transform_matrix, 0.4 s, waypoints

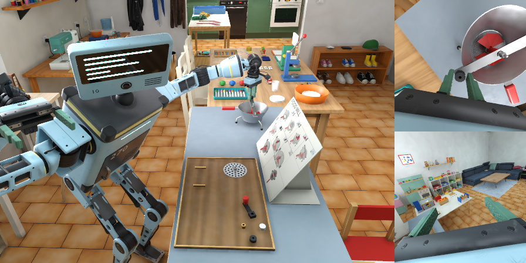R 340 -418 492, 98 -13 -17, -12 -99 9, 110. L 345 775 123, 0 0 -100, -21 -98 0, 30. Base. Camera 941 -700 823, -48 71 -51, 84 54 -3
right matrix: 0.177 -0.115 0.977 0.340 0.069 -0.989 -0.129 -0.418 0.982 0.090 -0.167 0.492; gripper: 0.110
left matrix: 0.977 -0.213 -0.002 0.345 -0.213 -0.977 -0.002 0.775 -0.001 0.003 -1.000 0.123; gripper: 0.030
base: 0.000 0.000 0.000

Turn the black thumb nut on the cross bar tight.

left matrix: 0.777 0.630 0.000 0.345 0.630 -0.777 -0.004 0.775 -0.003 0.003 -1.000 0.123
